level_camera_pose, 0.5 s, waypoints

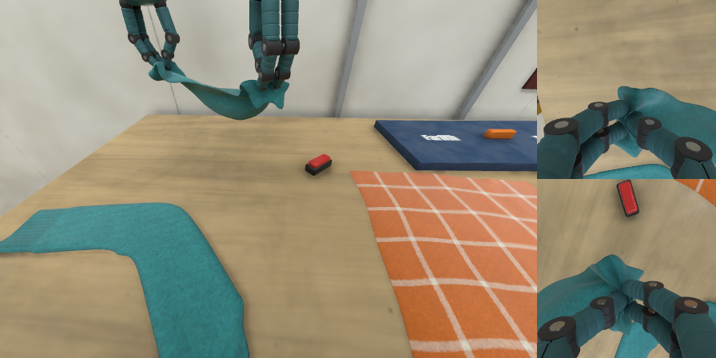R -1 60 304, -1 100 0, 41 0 -91, 0, tips 0 -8 146, 12 5 146, -12 4 147. L -225 63 475, 1 100 0, 98 -1 -17, 0, tips 0 7 147, 12 -6 147, -12 -6 148. Base. Head 18 39. Camera 249, 0 63 78, 100 0 0
R500515326499600500541500409000t500500500i500500500m500500500 L444516369501600500598499483000t500500500i500500500m500500500 B500500500 E500500

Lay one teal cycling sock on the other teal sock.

Rt500514493i500491496m500490495 Lt500485492i500511495m500512494 B474495530
